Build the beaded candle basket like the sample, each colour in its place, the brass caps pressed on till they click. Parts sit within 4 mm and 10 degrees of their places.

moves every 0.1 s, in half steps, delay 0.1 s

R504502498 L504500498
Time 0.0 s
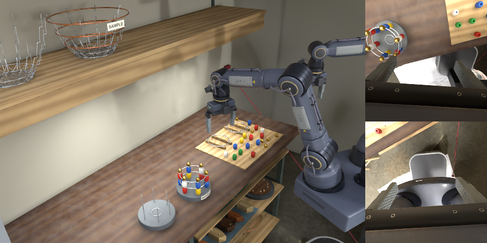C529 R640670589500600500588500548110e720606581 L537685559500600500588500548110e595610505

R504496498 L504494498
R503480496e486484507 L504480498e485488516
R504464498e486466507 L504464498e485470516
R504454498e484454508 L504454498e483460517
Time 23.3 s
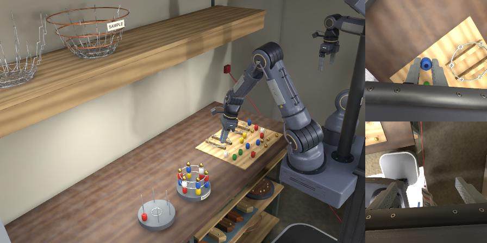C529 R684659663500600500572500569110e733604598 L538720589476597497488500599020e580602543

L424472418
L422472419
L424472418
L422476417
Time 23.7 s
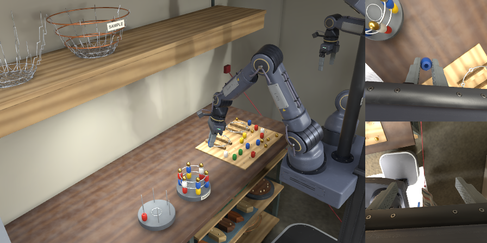C529 R684658663500600500572500569110e733604598 L522714572476597497488500599020e577602530

L422482417
L422492419
L422500417
L422506415
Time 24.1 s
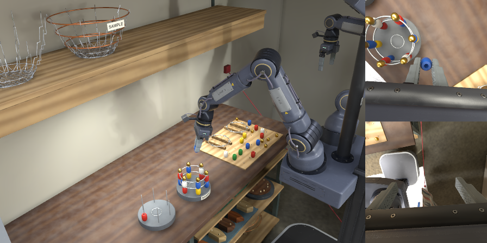C529 R684658663500600500572500569110e733604598 L506711555476597497488500599020e573604524

L422508417
L422510415
L422510415
L422510417
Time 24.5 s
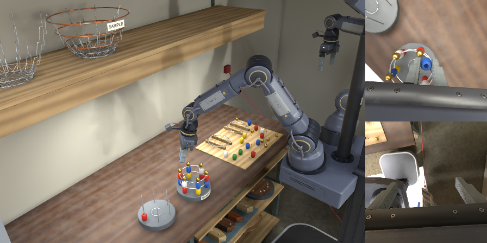C529 R684658663500600500572500569110e733604598 L489713538477597497488500599020e564610520

L422510417
L424510416e440560480
L422510415e439568477
L422510415
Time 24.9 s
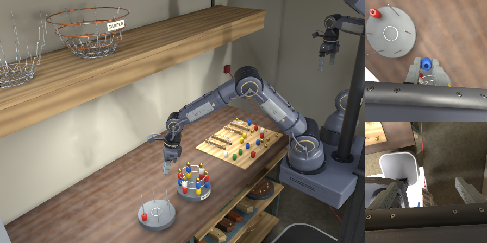C529 R684658663500600500572500569110e733604598 L472715520477597497488500599020e554620514

L425510420
L434508429
L447506441
L464504460
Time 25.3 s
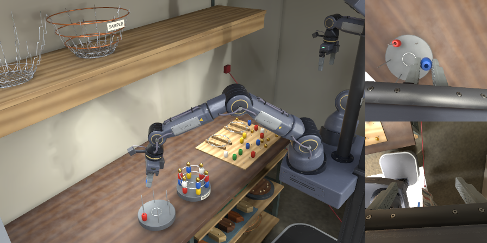C529 R683658662500600500572500569110e733604598 L456717504477597497488500599020e545633509

L479502473
hold
L501500496
hold
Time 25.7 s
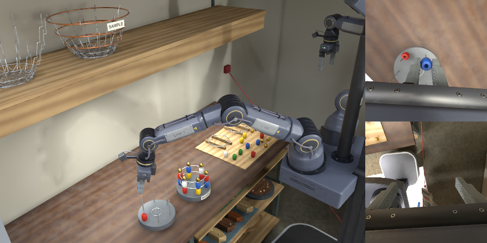C529 R683658663500600500572500569110e733604598 L452717500476597497488500599020e543637508

hold
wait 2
L507500503
hold
hold
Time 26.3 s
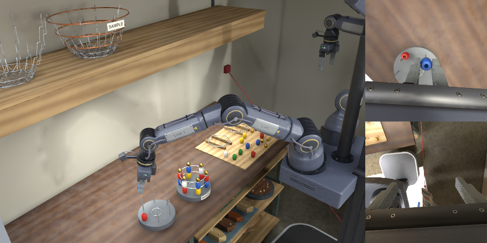C529 R683658663500600500572500569110e733604598 L453717501476597497488500599020e543637508

hold
L506514499
L506530499
L506550499
L504564499
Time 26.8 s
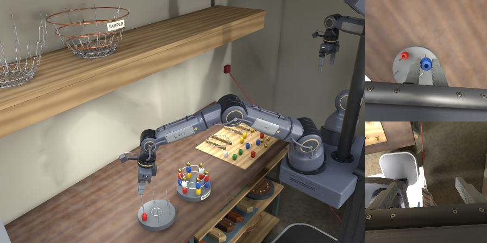C529 R683658663500600500572500569110e733604598 L453721501476597497488500599020e542639508

L504578499
L504580499
L504564501
L504542501500500500516
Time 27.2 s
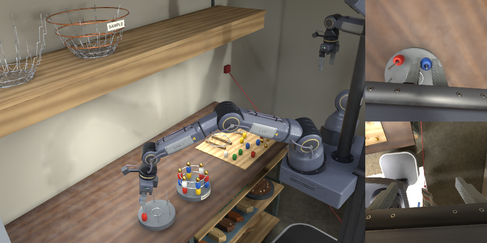C529 R683658663500600500572500569110e733604598 L453736501477597497488500599020e539646508

L504518499
hold
hold
hold
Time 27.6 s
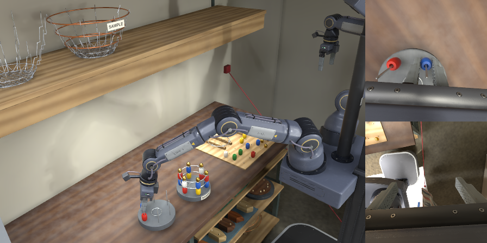C529 R683658663500600500572500569110e733604598 L453740501477597497488500599035e539648508

hold
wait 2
L504482499
L504458499
L504424499
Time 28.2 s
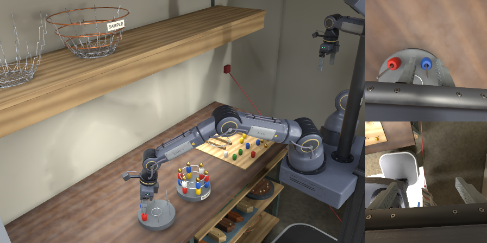C529 R683658662500600500572500569110e733604598 L453738501476597497488500599036e539646508

L509402503
L522396518
L542416539
L562452562499500496500
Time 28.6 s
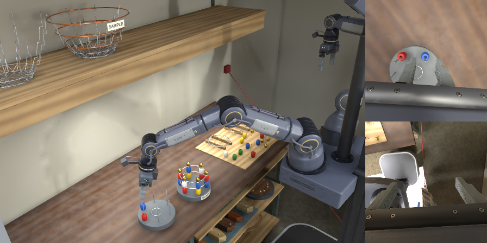C529 R683658662500600500572500569110e733604598 L455719503476597497488500599036e546632510

L577484576501500494500
L584500584
L587502586501500496500
L585504586501500496500
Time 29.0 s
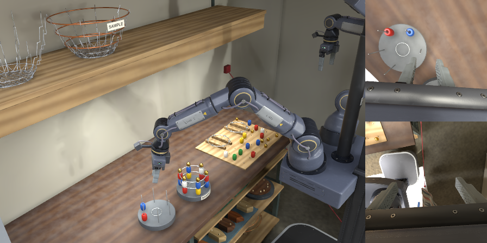C529 R683658663500600500572500569110e733604598 L470715519479598497488500599036e555619516

L585504586501500494500
L582504583501500494500
L582504583501500494500
L584504582
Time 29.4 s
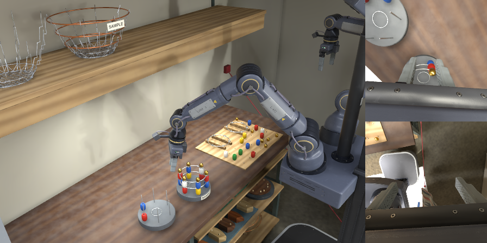C529 R684658663500600500572500569110e733604598 L487715537482598498488500599036e563611521

L586504584501500494500
L582502585
L582506583501500494500e506496535
L584508584e503500538
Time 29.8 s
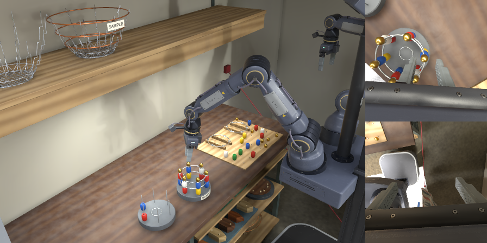C529 R684658663500600500572500569110e733604598 L504716555485599498488500599036e568607526

L582512583501500494500
L580518583
L582522583501500494500
L584522582
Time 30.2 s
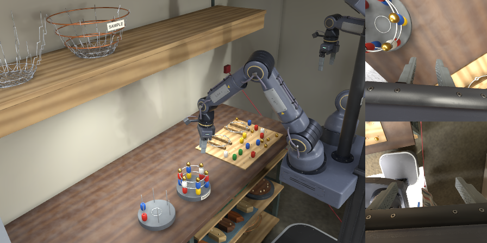C529 R684658663500600500572500569110e733604598 L521719572489599498488500599036e571606534

L582520583501500496500
L582522583501500494500
L582522583501500494500
L582522583501500496500
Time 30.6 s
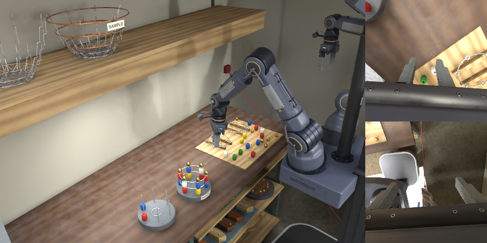C529 R684658663500600500572500569110e733604598 L537723590493600498487501599036e573607545

L582520581501500496500
L582522583503500495500
L580522581503500495500
L580522581501502496500
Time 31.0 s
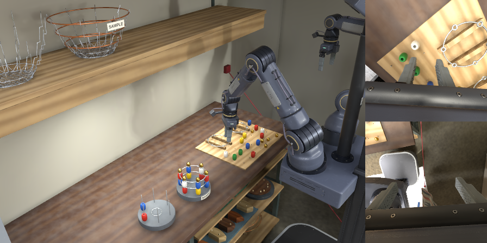C529 R684658663500600500572500569110e733604598 L556728609496600499487500599036e578610559

L577524578501500494500
L569528569
L554530551501500496500
L534530532
